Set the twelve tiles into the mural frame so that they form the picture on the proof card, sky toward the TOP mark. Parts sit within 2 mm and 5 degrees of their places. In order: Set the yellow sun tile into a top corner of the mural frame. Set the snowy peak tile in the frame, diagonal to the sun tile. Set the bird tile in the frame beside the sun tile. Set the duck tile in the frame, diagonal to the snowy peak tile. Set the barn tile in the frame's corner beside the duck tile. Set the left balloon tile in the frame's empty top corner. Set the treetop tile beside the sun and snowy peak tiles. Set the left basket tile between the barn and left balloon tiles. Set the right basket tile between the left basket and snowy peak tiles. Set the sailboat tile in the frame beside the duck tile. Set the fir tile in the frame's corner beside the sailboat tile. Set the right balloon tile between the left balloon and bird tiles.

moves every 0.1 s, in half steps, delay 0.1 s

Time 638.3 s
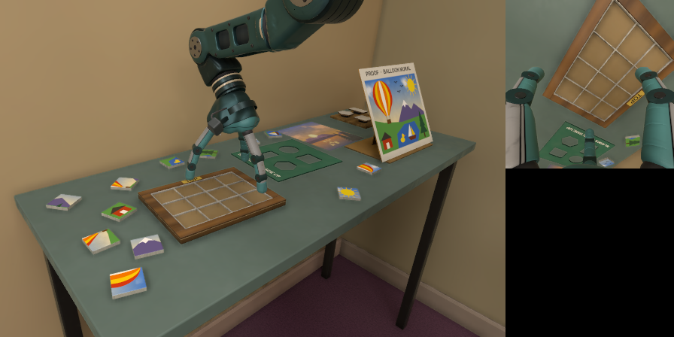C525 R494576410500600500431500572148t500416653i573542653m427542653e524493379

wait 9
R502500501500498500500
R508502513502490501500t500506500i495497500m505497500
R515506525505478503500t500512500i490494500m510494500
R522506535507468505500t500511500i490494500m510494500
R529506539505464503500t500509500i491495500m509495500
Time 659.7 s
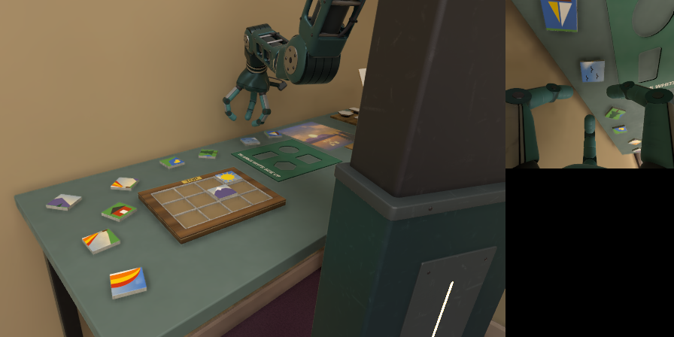C525 R498581499481598493485490402056t500464642i532518642m469518642e531523425

R501528496500496500500
R500510498
hold
hold
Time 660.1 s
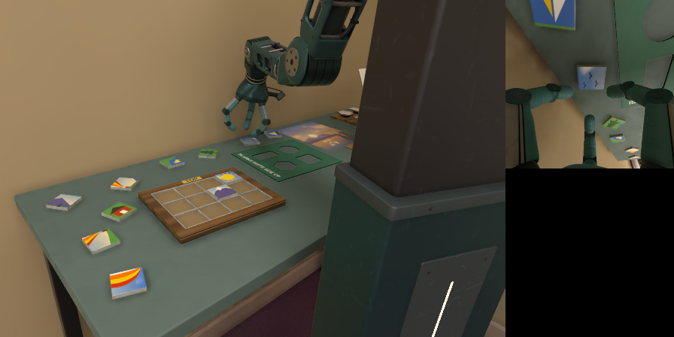C525 R498584499481598493487490401056t500464642i532518642m469518642e531523425

R504516499
R507530497
R507532497
R502524498
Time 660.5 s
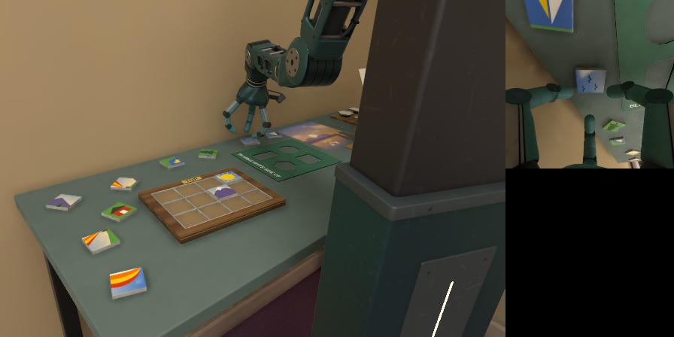C525 R499588499481598493487490401056t500464642i532518642m469518642e531523424

R500516500
R500510500
hold
R500502500
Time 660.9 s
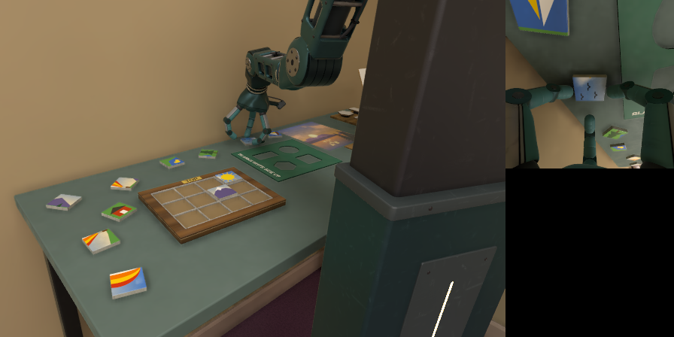C525 R499591498481598493487490401056t500464642i532518642m469518642e531523424

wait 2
Rt500502497i497498496m502499496
R500502500t500505495i495497495m504498495
hold
Rt500503497i496498498m504498498
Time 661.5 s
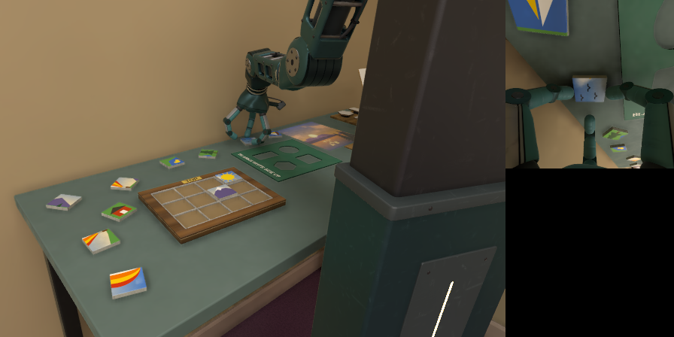C525 R499591498481598493487490401050t500467639i529516638m472516638e531523425

Rt500501502i498499500m501499500
Rt500503502i494497498m504497499
R500494500t500507500i490494496m507496497
R500486500t500508498i489494495m508495496
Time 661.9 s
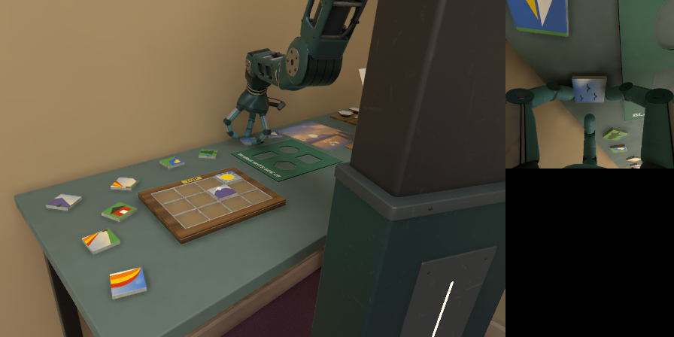C525 R499591499481598493487490401048t500466641i529516638m475514637e531523424

R500478500t500510495i488493493m507496495
R499472496500498500500t500511492
R490462478500496500500m502499499
R480456454500494500500
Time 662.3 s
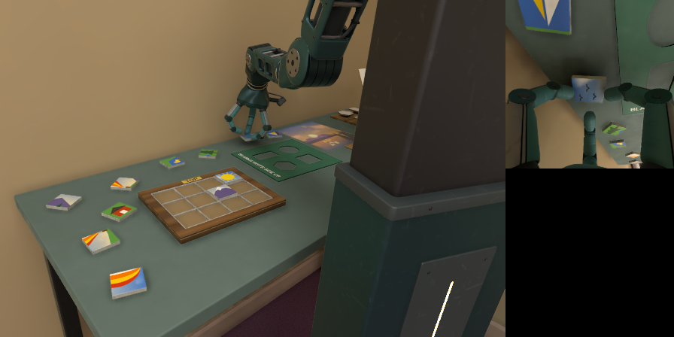C525 R499585497482598493488490401042t500465640i528516638m483510632e532524422

R472454426500494500500
R468460407500492500500
R466472396500490500500
R468486395498490500500
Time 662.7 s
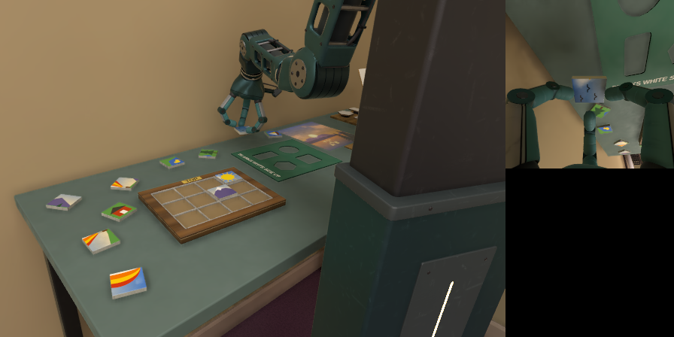C525 R492577480482598493493492401042t500466639i529517638m483510632e534528409

R468496393498488500500
R470500393498488500500
R471502391498488500500
R472502392498490500500
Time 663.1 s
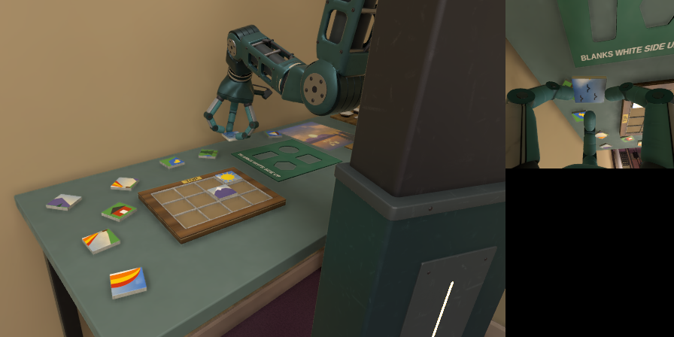C525 R487577460483598491500491400042t500466639i529517638m483510632e540530397

R474502392500488500500
R475504390498488502500
R477514390498488502500
R478522397498488502500
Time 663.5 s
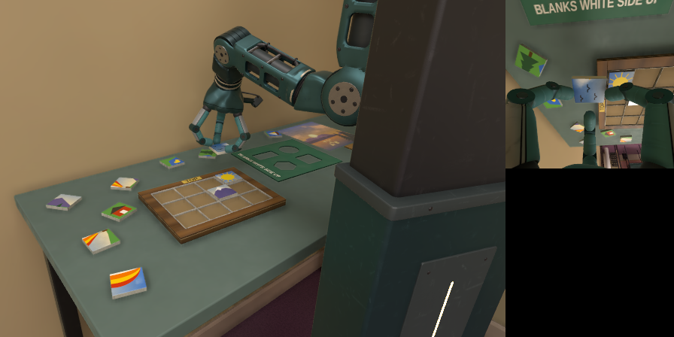C525 R481578434484598490509491401042t500466639i529517638m483510632e548530389

R483528412498490502500
R487526435498492502500
R494516464
R498506487
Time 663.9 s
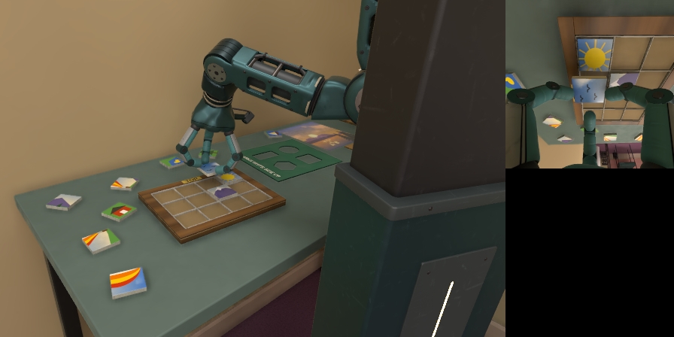C525 R478582421484598489515491402042t500466639i529517638m483510632e553530389

hold
R500500500
R500502500
R500510500
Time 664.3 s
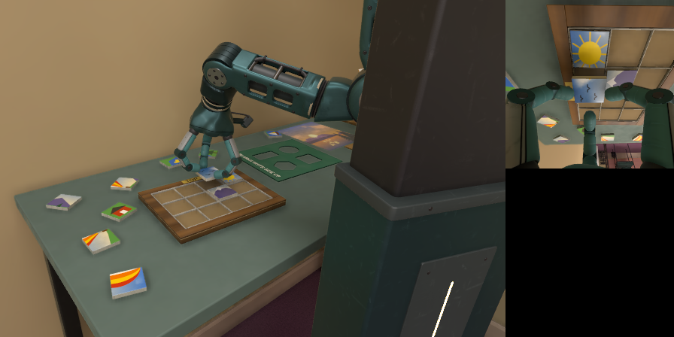C525 R478583420484598488515490402042t500466639i529517638m483510632e553530389

R500520500
R500520500
R500516500
R500510500i488492494
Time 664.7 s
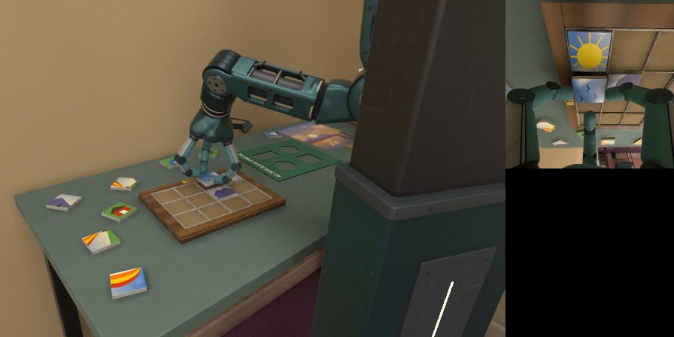C525 R478587420484598488515490402042t500466639i529517638m483510632e553530389

R500508500
R500506500
R500502500
hold
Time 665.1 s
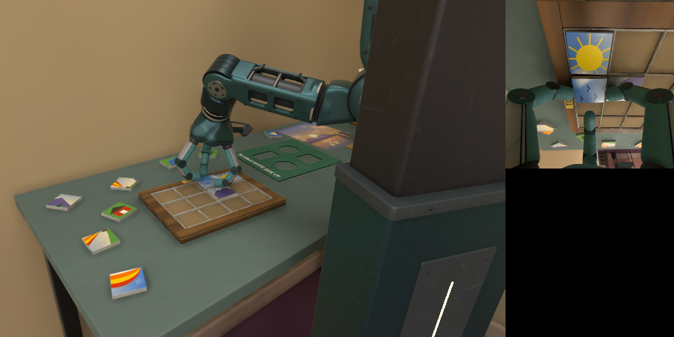C525 R478588420484598488515490402042t500466639i529517638m483510632e553530389

hold
R500494500t500505497i494496497
R500490500t500500501i499500500
R500484500t500499500i501500501m499501500
R498480502t500498502i502501503m498501500
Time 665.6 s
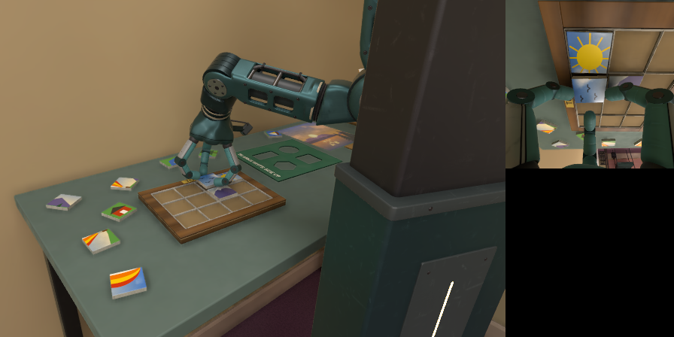C525 R478586420484598488515490402042t500465639i529517638m483510632e553530389

R482478519t500497504i503502504m497502500
R465480538500498500500t500498504i503502505m490506507
R447482556500496498500t500500501i501501502m488507509
R439484568500494498500t500501499i499500500m490506508
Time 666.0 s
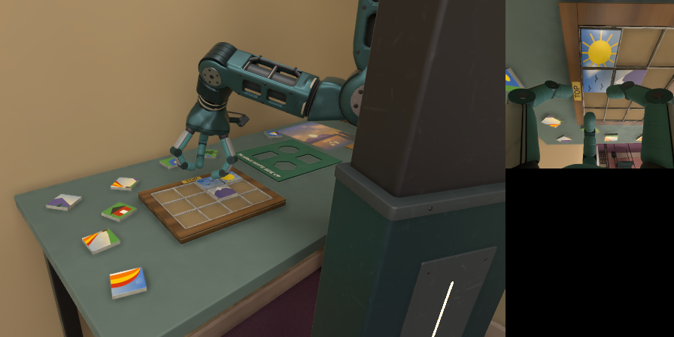C525 R474582425484598488516490402051t500463643i532519643m477513636e544531391

R436490574500494500500
R438496574500494500500m497502502
R438506572502494500500
R440512573502494500500
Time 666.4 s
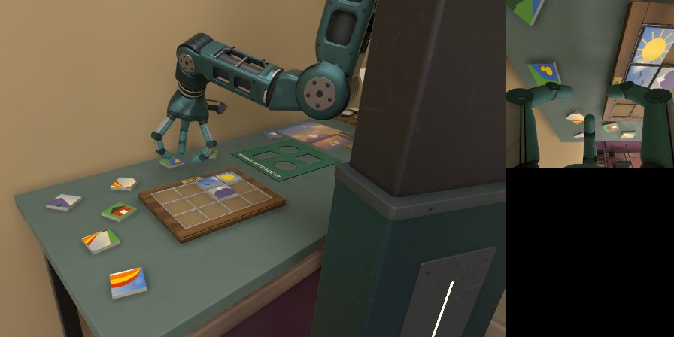C525 R459581442485598487521490403056t500464642i532518642m469518642e528529400

R450516562500494500500
R463514548500496502500
R481510527
R494504509
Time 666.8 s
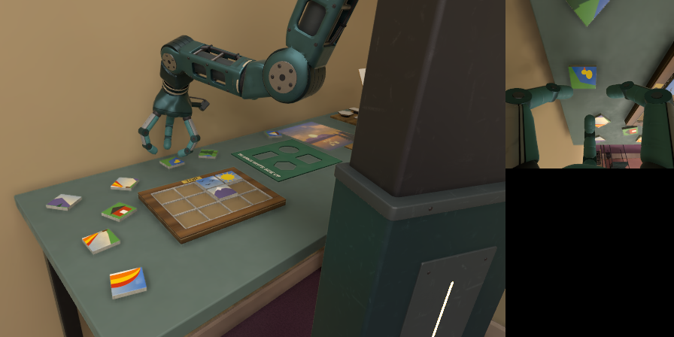C525 R451584452486598486524489403056t500464642i531518642m469518642e519525408

hold
hold
hold
R498516500
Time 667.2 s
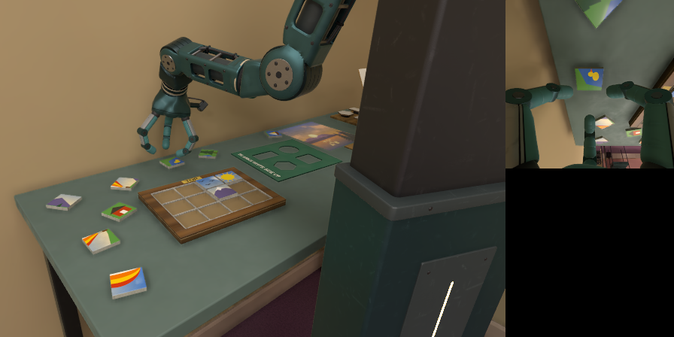C525 R451584452485598486524490403056t500464642i531518642m469518642e519525407

R498530500
R500532500
R500524500
R500516500
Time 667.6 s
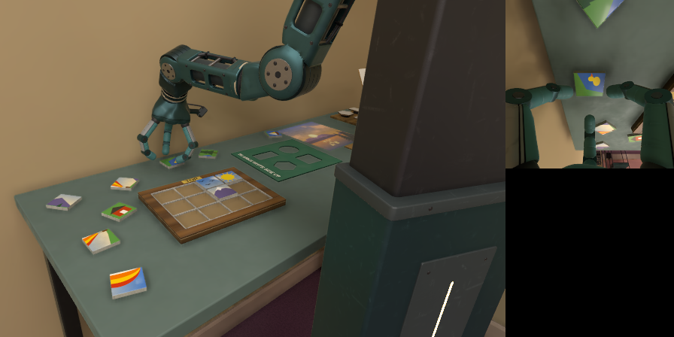C525 R451590452485598486524490403056t500464642i531518642m469518642e519525408

R500510500
hold
R500502500
hold
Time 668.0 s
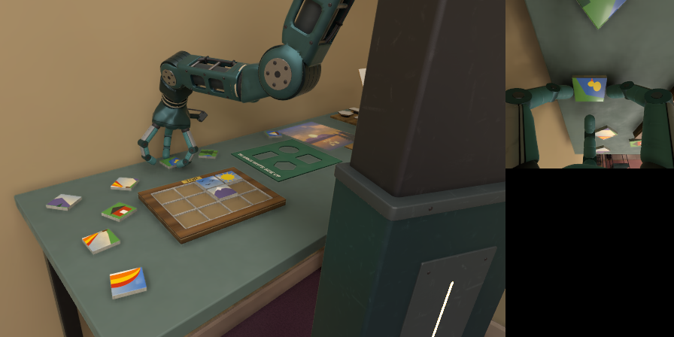C525 R451591452485598486524490403056t500464642i531518642m469518642e519525408

hold
Rt500502498i498499496m502499496
R502502500t500505495i496498494m504498494
Ri496498495m504498495
R500502500i496498498m504498498
Rt500500502i498499500m501499500
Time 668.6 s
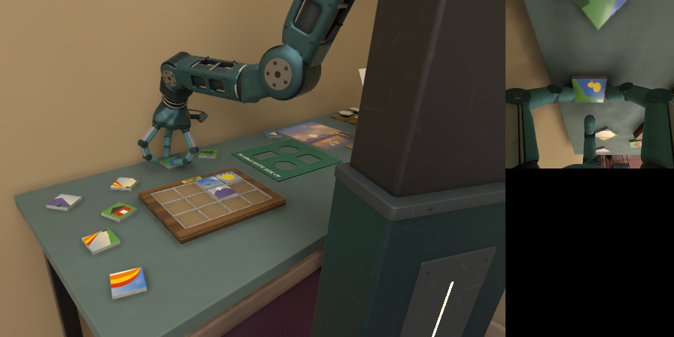C525 R451592452485598486524490403049t500467638i529517638m473516637e519525408

Rt500502502i494496498m505497499
R500494500t500506500i490494495m508496496
R500486500t500508498i489494495m508495496
R500478500t500510495i488493493m507496495
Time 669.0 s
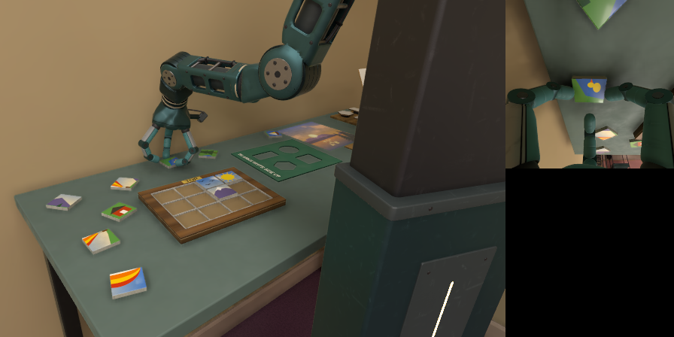C525 R451591452485598486524490403045t500465641i528516638m478513635e519525408

R503470496t500512492i489493494m504498498
R510462477t500511492
R520456455500502498500i489493494
R531456430500504498500
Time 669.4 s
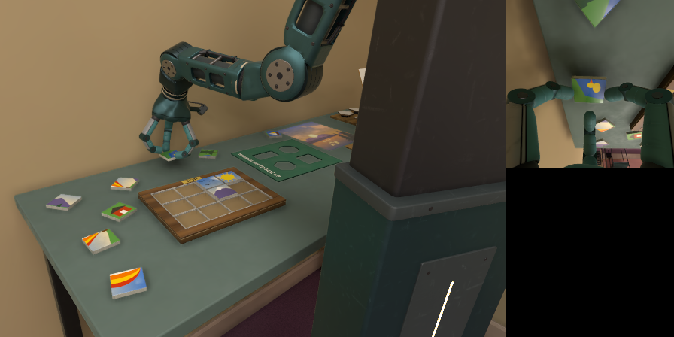C525 R453583448485598487523490403042t500465639i528516638m483510632e522527405

R540460414500504500500
R547472405500504500500
R550486403500504500500
R552496404500504500500
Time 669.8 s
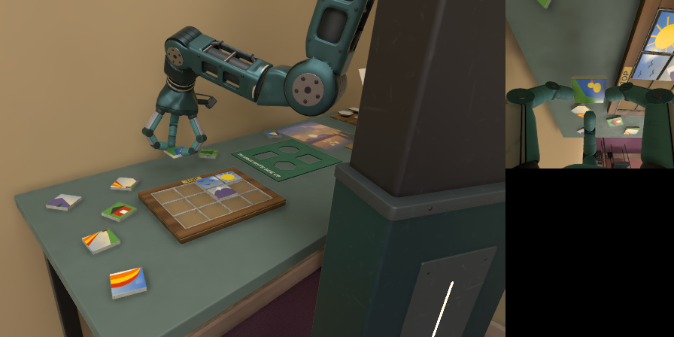C525 R460577431485598488520491402042t500466639i529517638m483510632e535530395

R554500404498504500500
R556504404498504500500
R556506404498504500500
R557514407498504498500
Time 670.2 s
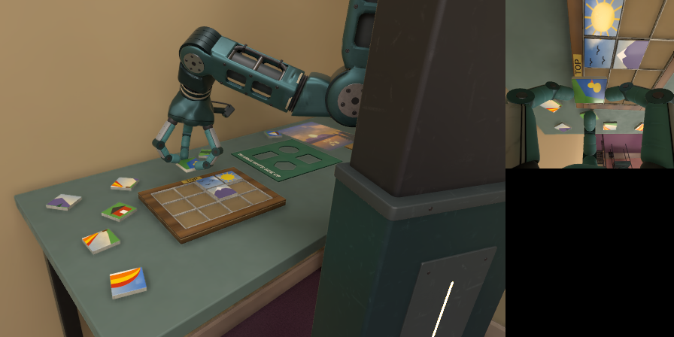C525 R473577409484598489517492402042t500466639i529517638m483510632e550530391

R555522410
R548528425496502499500
R536526445
R521518471
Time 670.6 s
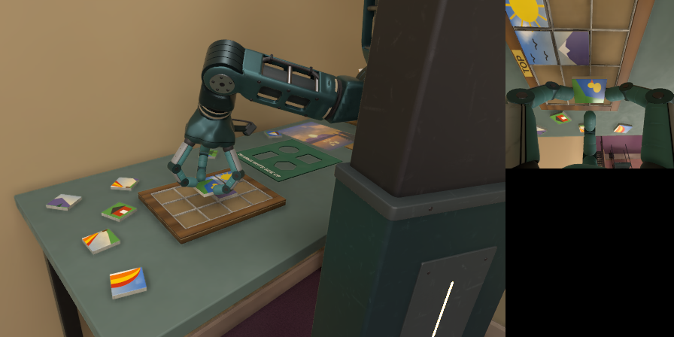C525 R482581395484598489515491402042t500466639i529517638m483510632e560529394

R508508489
hold
hold
R498514500
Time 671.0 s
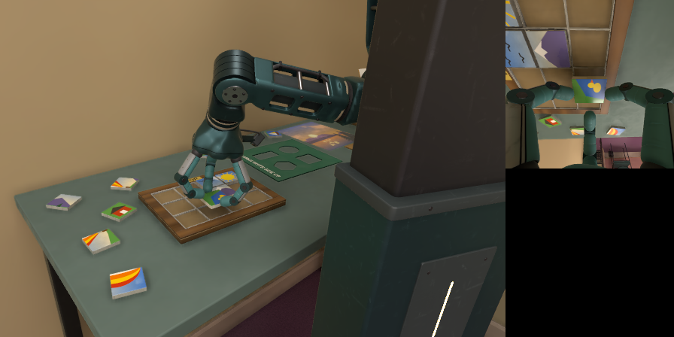C525 R484583392484598488515490402042t500466639i529517638m483510632e560529395

R498526500i488492494
R500526500500500498500i488492494
R500518500i488492494
R500512500i488492494
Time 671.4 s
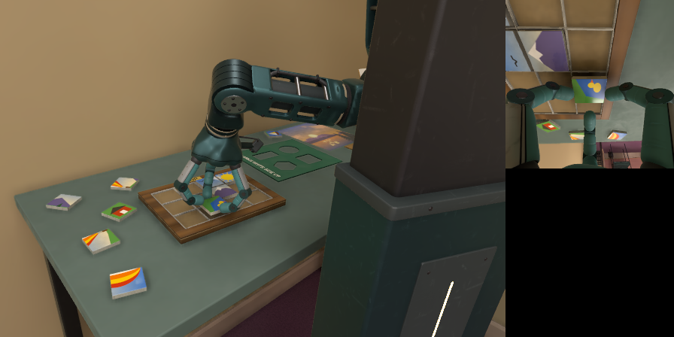C525 R484587392485598488515490402042t500466639i529517638m483510632e560529394

R500510500i488491493
Ri488491493
Ri488491493
Ri488491493
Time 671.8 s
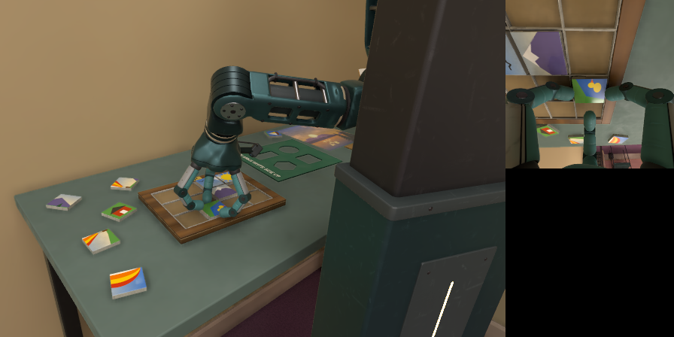C525 R484589392485598488515490402042t500466638i529517638m483510632e560529394

Ri488491493
Rt500508496i491493495
R500494500t500503499i497498499
R500490500t500499501i500500501
R500484500t500498502i501501502m499501500
R496480499500498500500t500498502i502501503m498501500
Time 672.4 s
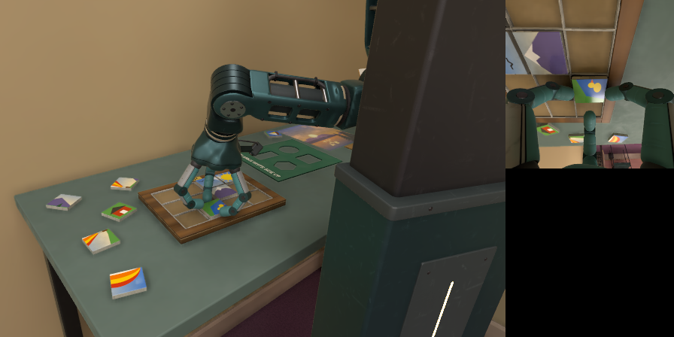C525 R484588392485598488515490402042t500465639i529517639m483510632e560529394

R472476499500492500500t500496505i504503506m492505502
R443472498500484502500t500500502i502501504m488507509
R418472496500478502500t500500501i500500501m489507509
R403478495500474500500i499499498m492505507
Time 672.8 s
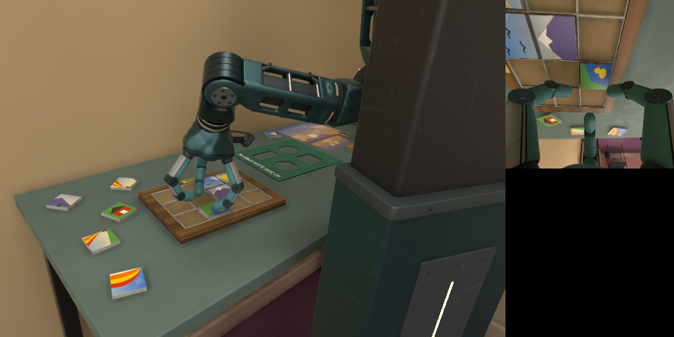C525 R474582392486598486525490404054t500463643i532519644m473516639e551530392

R395486496500472500500
R393494497500470500500
R393506497500470500500
R397514498500472502500
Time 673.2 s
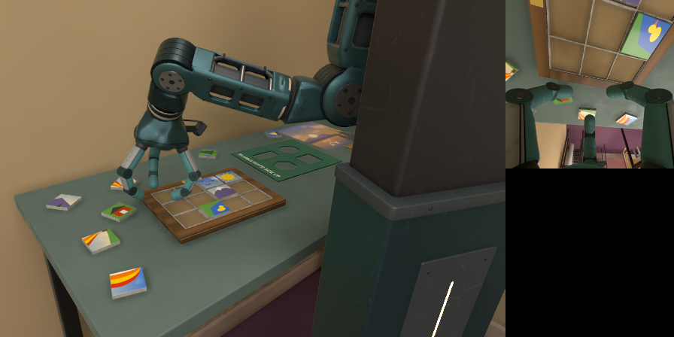C525 R452581391490598483544490411056t500463642i531518642m469518642e531530390

R413518497500476502500
R435518499502482502500
R465514500502490502500
R488506500500496502500
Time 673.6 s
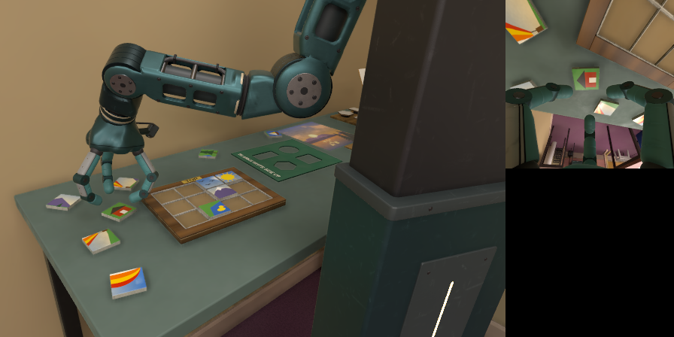C525 R438584391492598482555490417056t500463642i531518642m469518642e519527390

hold
hold
R506516499
R511532498
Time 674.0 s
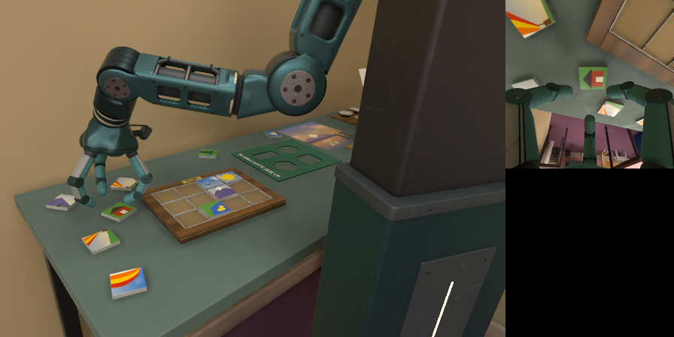C525 R438585391491598482556490418056t500463642i531518642m469518642e519527390

R509534497500498500500
R504524499
R502516500
R502510502
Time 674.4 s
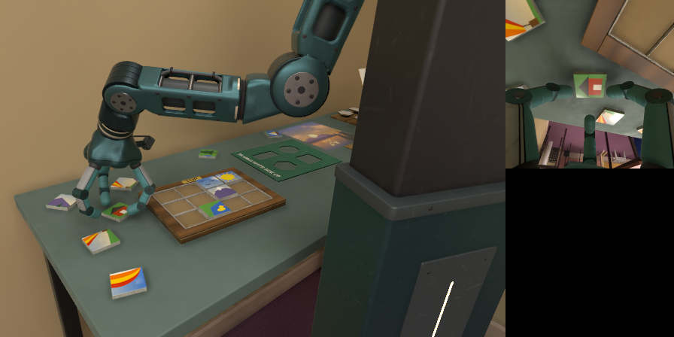C525 R439590390491598482557490418056t500463642i531518642m469518642e520527390

R500506502
hold
hold
hold
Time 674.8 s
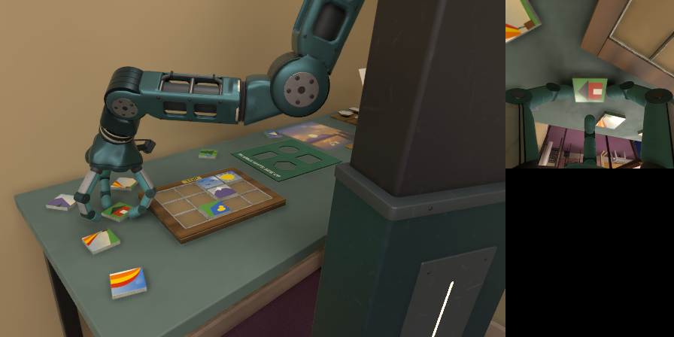C525 R439591390491598482557490418056t500463642i531518642m469518642e520527390

Rt500505495i496498495m504498495
R500502500
Rt500505495i496498495
Rt500501500i500500501m499500500
R500500500t500500502i496497499m503499499
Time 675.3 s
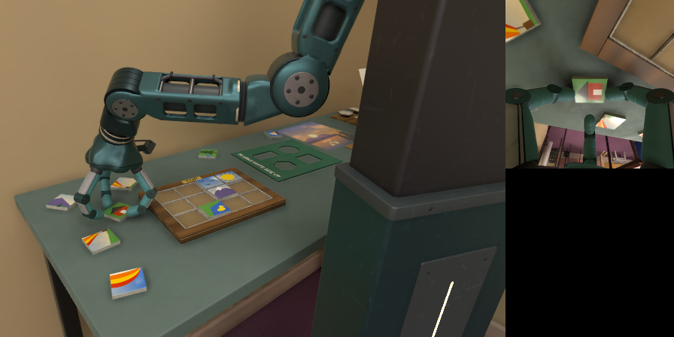C525 R439592390491598482557490418049t500467638i529517638m473516637e520527390

Rt500504501i491495497m507496498
R500494500t500507499i489493495m509495496
R500486500
R500478500t500511492i488493492m506497496
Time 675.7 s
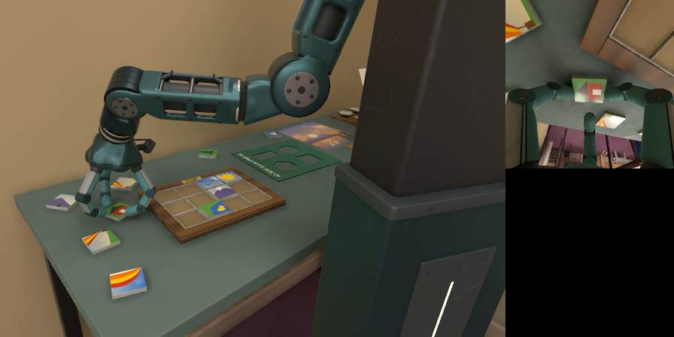C525 R439590390491598482557490418044t500466641i528516638m480512634e520527390

R504472499500502500500i489493493
R525464494500512500500
R553458489500520500500t500510494
R578462485500530500500
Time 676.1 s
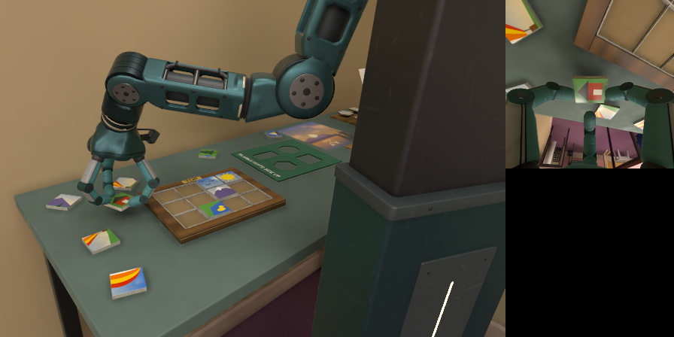C525 R446582389489598483549490413042t500466638i529517638m483510632e525528390

R595472482500536500500
R605490482500538498500
R604506484500538498500
R590516487498532498500
